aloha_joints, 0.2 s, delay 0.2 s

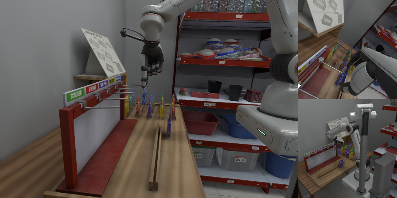R joints 2 18 103 -63 73 91, 616 -151 244, 6 0 -100, 0 -100 0, 42, tips 21 24 177, 21 110 178, 9 64 89, -14 60 80, -31 60 72. Torso joints 588. Base. Camera 518 644 356, 9 -97 -24, -99 -10 4
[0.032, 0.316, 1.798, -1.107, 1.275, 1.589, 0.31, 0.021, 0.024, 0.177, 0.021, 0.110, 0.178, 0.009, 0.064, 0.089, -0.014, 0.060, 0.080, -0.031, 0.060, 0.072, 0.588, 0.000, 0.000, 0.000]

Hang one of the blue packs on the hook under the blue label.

[0.030, 0.374, 1.721, -1.106, 1.293, 1.571, 0.20, 0.022, 0.035, 0.176, 0.022, 0.099, 0.177, 0.009, 0.064, 0.089, -0.014, 0.060, 0.079, -0.030, 0.059, 0.072, 0.588, 0.000, 0.000, 0.000]
